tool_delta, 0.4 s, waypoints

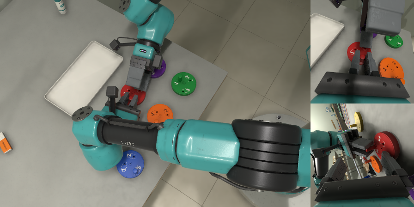R -60 749 362, -28 36 -89, 12 93 34, 93. L -82 782 326, 29 46 84, 95 0 -32, 16. Camera 819, -1 93 38, 100 1 0

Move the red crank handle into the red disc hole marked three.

R500495499500500500501 L505500498500499500507
